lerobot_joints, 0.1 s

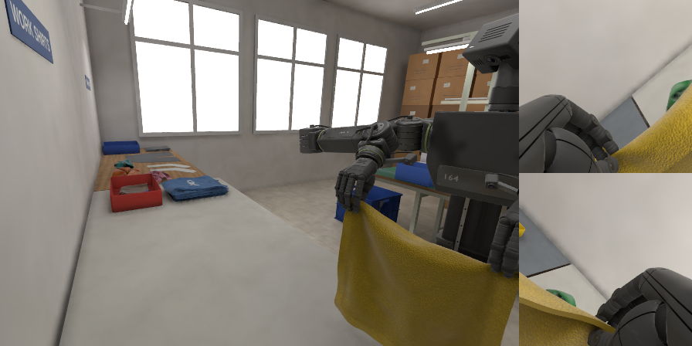R joints 77 58 -75 138 38 -81 77, 482 -146 312, 27 7 -96, 96 7 28, 1, tips 15 35 103, 18 49 105, 4 48 104, -10 44 102, -23 46 92. L joints 122 38 -127 135 38 -67 108, 484 96 297, 28 -3 -96, -95 10 -28, 1, tips 12 -37 101, 18 -51 105, 3 -52 105, -11 -46 102, -23 -47 92. Torso joints 792. Base. Camera 981 114 514, -63 -74 -24, -77 64 3
{"right_j1.pos": 77.2, "right_j2.pos": 57.6, "right_j3.pos": -75.3, "right_j4.pos": 137.6, "right_j5.pos": 37.5, "right_j6.pos": -80.5, "right_j7.pos": 76.6, "right_grip.pos": 1, "right_thumb_x.pos": 14.7, "right_thumb_y.pos": 35.3, "right_thumb_z.pos": 103.1, "right_index_x.pos": 18.2, "right_index_y.pos": 49.4, "right_index_z.pos": 105.3, "right_middle_x.pos": 4.0, "right_middle_y.pos": 48.0, "right_middle_z.pos": 104.5, "right_ring_x.pos": -10.4, "right_ring_y.pos": 43.8, "right_ring_z.pos": 102.4, "right_little_x.pos": -22.8, "right_little_y.pos": 45.7, "right_little_z.pos": 91.8, "left_j1.pos": 121.8, "left_j2.pos": 38.1, "left_j3.pos": -126.6, "left_j4.pos": 134.7, "left_j5.pos": 38.1, "left_j6.pos": -66.8, "left_j7.pos": 108.4, "left_grip.pos": 2, "left_thumb_x.pos": 11.9, "left_thumb_y.pos": -37.4, "left_thumb_z.pos": 101.5, "left_index_x.pos": 17.7, "left_index_y.pos": -50.8, "left_index_z.pos": 104.9, "left_middle_x.pos": 3.4, "left_middle_y.pos": -52.1, "left_middle_z.pos": 105.3, "left_ring_x.pos": -10.5, "left_ring_y.pos": -45.7, "left_ring_z.pos": 102.0, "left_little_x.pos": -23.3, "left_little_y.pos": -47.0, "left_little_z.pos": 91.7, "t1.pos": 791.6, "forward.pos": 0.0, "left.pos": 0.0, "turn_left.pos": 0.0}

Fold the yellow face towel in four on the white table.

{"right_j1.pos": 84.8, "right_j2.pos": 57.2, "right_j3.pos": -81.9, "right_j4.pos": 138.2, "right_j5.pos": 39.2, "right_j6.pos": -81.4, "right_j7.pos": 77.9, "right_grip.pos": 0, "right_thumb_x.pos": 15.3, "right_thumb_y.pos": 50.3, "right_thumb_z.pos": 96.6, "right_index_x.pos": 17.2, "right_index_y.pos": 38.3, "right_index_z.pos": 101.1, "right_middle_x.pos": 4.1, "right_middle_y.pos": 44.6, "right_middle_z.pos": 103.1, "right_ring_x.pos": -10.4, "right_ring_y.pos": 43.7, "right_ring_z.pos": 102.4, "right_little_x.pos": -22.8, "right_little_y.pos": 46.3, "right_little_z.pos": 91.8, "left_j1.pos": 121.0, "left_j2.pos": 37.6, "left_j3.pos": -127.0, "left_j4.pos": 135.8, "left_j5.pos": 37.7, "left_j6.pos": -68.8, "left_j7.pos": 110.0, "left_grip.pos": 0, "left_thumb_x.pos": 14.6, "left_thumb_y.pos": -48.4, "left_thumb_z.pos": 96.6, "left_index_x.pos": 17.1, "left_index_y.pos": -40.5, "left_index_z.pos": 101.1, "left_middle_x.pos": 3.8, "left_middle_y.pos": -46.7, "left_middle_z.pos": 103.2, "left_ring_x.pos": -10.5, "left_ring_y.pos": -46.2, "left_ring_z.pos": 102.0, "left_little_x.pos": -23.3, "left_little_y.pos": -47.5, "left_little_z.pos": 91.7, "t1.pos": 790.7, "forward.pos": 0.0, "left.pos": 0.0, "turn_left.pos": 0.0}
